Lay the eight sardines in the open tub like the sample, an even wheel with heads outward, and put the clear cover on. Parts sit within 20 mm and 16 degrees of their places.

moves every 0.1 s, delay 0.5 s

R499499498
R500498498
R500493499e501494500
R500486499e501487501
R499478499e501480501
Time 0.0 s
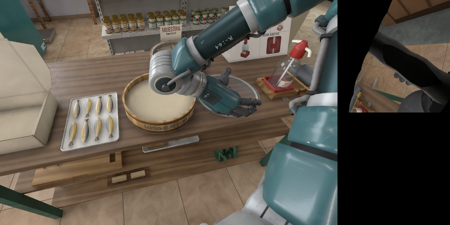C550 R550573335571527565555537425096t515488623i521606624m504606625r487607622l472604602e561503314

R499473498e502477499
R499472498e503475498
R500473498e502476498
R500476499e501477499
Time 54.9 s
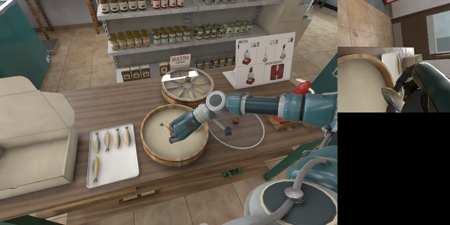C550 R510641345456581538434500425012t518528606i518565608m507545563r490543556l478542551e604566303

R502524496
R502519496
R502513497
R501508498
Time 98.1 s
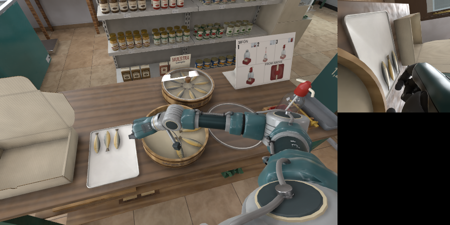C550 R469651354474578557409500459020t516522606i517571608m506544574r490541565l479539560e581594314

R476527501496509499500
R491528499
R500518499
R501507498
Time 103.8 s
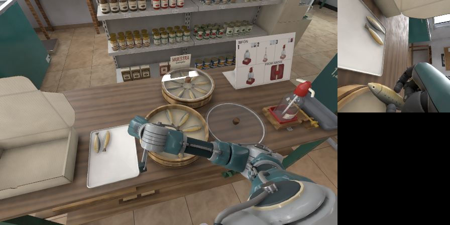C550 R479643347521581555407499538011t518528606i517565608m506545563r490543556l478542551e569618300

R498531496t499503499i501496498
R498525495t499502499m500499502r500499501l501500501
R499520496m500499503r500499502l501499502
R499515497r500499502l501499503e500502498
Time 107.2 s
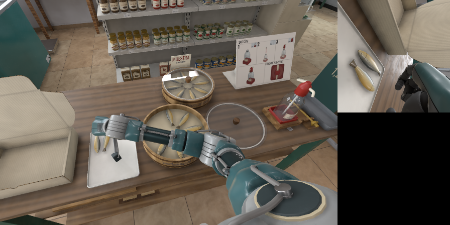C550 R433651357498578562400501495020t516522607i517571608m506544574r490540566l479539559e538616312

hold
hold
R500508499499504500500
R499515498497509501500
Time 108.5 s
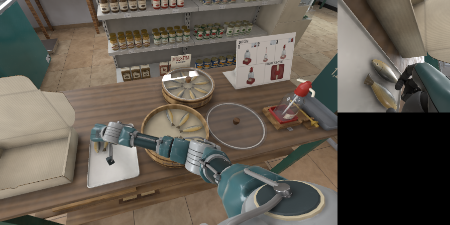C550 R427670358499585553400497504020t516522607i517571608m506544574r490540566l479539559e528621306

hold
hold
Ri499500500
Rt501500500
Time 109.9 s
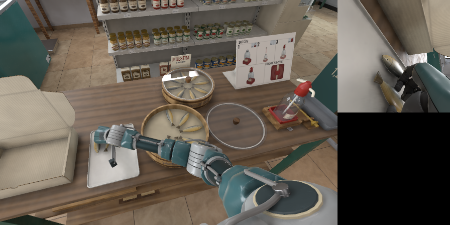C550 R429673358500585553400497505014t517526606i518568607m506544574r490540566l479539559e530622305

Rm500500497r500500497l500500498
Rt500505499i501493498m500500497r500500497l500500498
hold
Rm500500497r499501498l500501498
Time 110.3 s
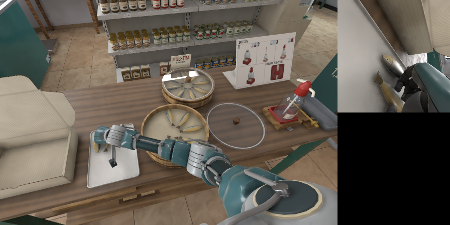C550 R429673358500585553400497505013t517526606i518566607m506544571r490540563l479539557e530622305

hold
R500498500
R500494500m500501498r500501498l500501499
R499488499t500504499i501494498
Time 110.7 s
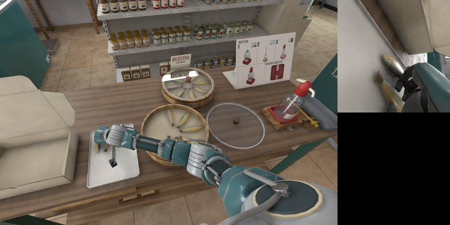C550 R429673358500585553400497505012t517528606i517566607m506544567r491540559l479540554e530622305

R499479499t500502499i500497499r500502499
R499471499t500501499m500500502r500501501l500500501
R499461499503497500500r500500502
R500455498505493499500t500502499i500497499m500499503l501499502
R503451500507488499500
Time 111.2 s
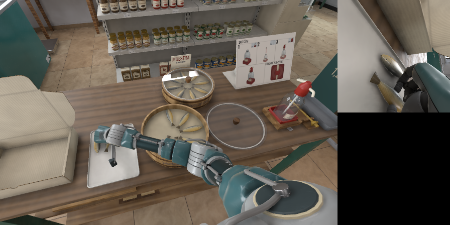C550 R429672358500585553400497505012t517527607i518565607m506544563r490541557l478541552e530621305

R508452501507484500500t500503499r500500501
R522460504505481500500i501496499
R537470507501480500500t500504498i501495498m500501499r500500499l500500499
R548484510499479499500i501494498m500501498r500501498l500501498
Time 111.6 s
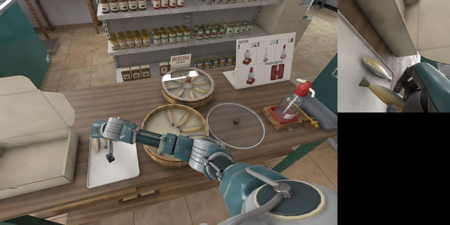C550 R429660358499583555400497502012t517528606i518565607m506545565r490542558l478541552e532619308

R553494511499479499500t500505498m500501498
R554500511499480500500t500506497i501493497m500500498r500501498
R554500512499480500500
R554500513499480500500m500500499l500500499
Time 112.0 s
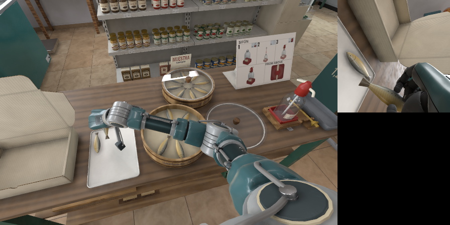C550 R432643359488579561402498483011t517528607i517565608m506544566r490542559l479541554e541611316

R554499512499480500500
R554500512499480500500
R553501512499480499500
R548509511497480496500
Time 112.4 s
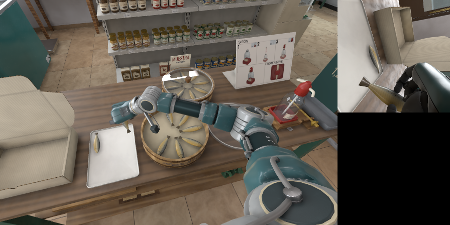C550 R452639363472579555410499456011t517528607i517565608m506545564r490543557l478541552e562598321

R539518509495482494500
R522528505494487493500
R508535501496492494500
R500536499498496496500e481510504
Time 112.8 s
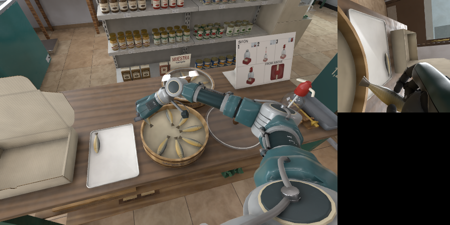C550 R473639367459579545426500433011t517528607i517565608m506545563r490543556l478542551e575592318

R498532499t499504498i501495498
R498524501t499503498l500500501
R498520500t500502499i501496499m500500502r499500502
R498515500m500499503r500499502l501499502
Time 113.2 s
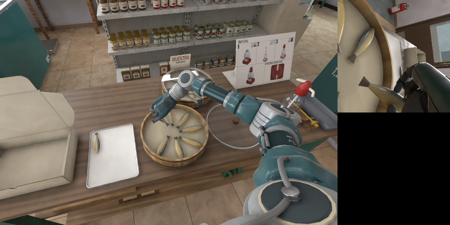C550 R488647371455584529445500417011t517528607i517565608m506545563r490543556l478541551e574592318

R498510499i501495498r500499502
R499505499
Rm500500501r500500501l500500501
Rt500504498i501494497
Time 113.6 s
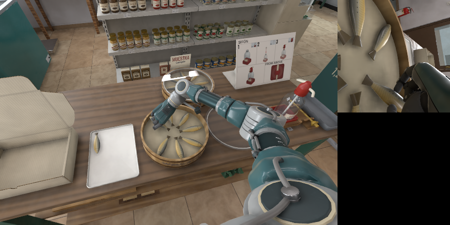C550 R488659371456586527447500415012t516528607i518566608m506545563r490543556l478542551e568597319

Ri501493497m500501499r500500499l500501500
Rt500505498m500501498r500501498l500501498
R500500499t500503499i500496499m500500499r500500499l500500499
R499499498t500500501i500500501m500499501r500500501l500499501
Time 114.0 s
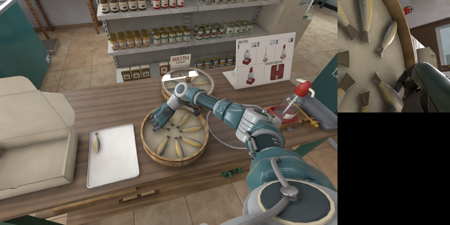C550 R487663372457586528447500415012t517527607i518566609m506544566r490542558l479541553e566599319

R499494498t500499500i500501500
R499488498t500498500i500502500
R497478498501501501500t500497499i500503499
R492470497502503502500t500496500i500505500m500500503r500500502l500500502
R482471494504505505500i499504500m500500506
R471480490506509508500t500499500i499502500m500500506e510500496
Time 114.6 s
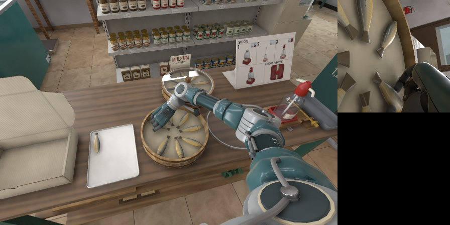C550 R487663372457586528447500415013t517527607i517566609m506544565r490542558l478541553e566599319

R460490486506513509500m500500504r500500502l500500502e505506494
R453497485505516507500m500500502e497508496
R449500484504517504500m500500502r500500502
R446500483503518501500r500500502l501500502
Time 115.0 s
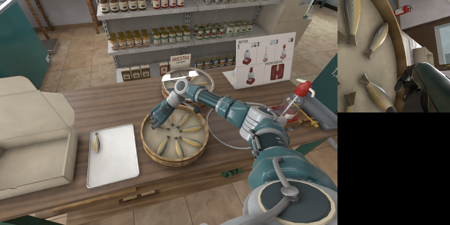C550 R486656371456585529445501416018t517523607i518570608m506544567r490542559l478540554e569596319

R445499483501518500500
R444499482501518500500r500500502
R444500483501518501500r500499501l500499501
R444499482501519501500
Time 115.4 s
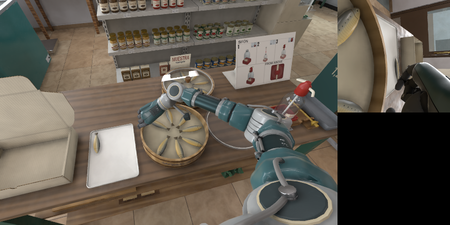C550 R471650368454578543432500427020t517522607i517572608m506544573r490542562l478540557e571598317

R444499483500519500500r500499501
R445499483499519499500
R449505485497518499500r500499501
R455513486495517498500
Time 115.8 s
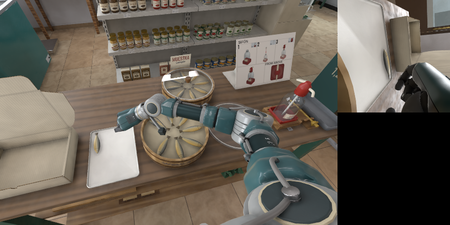C550 R453650363464577553418501443020t517522607i517572608m506544574r490542564l479540558e561600320

R468523490495513498500
R483529494496508499500
R496526498
R501515499
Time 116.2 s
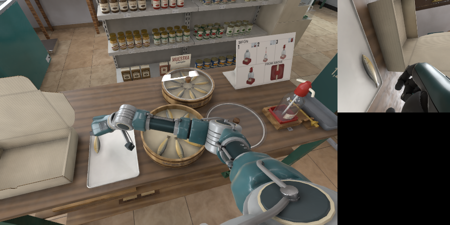C550 R429650356479577560405500468020t517522607i517572608m506544574r490541565l478539559e540610317

R500504498
hold
hold
R500512498498499500500
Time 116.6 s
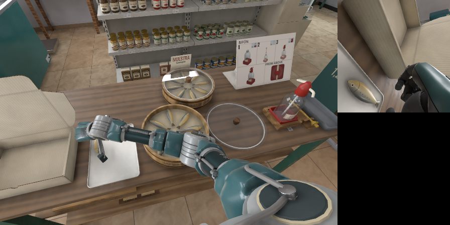C550 R416658352491582557401500485020t517522607i517572608m506544574r490540566l478539559e524616310

R501523498496499501500
R502528498496499501500
R502521499497499501500
R505513499
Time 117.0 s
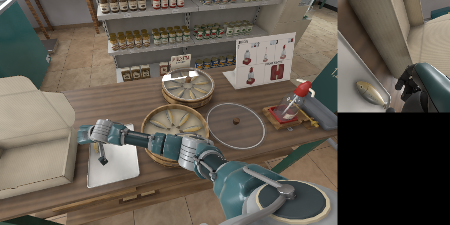C550 R416662352492582557401500486020t517522607i517572608m506544574r490540566l478539559e523617309

R508507500
R506505499
R501506499
hold
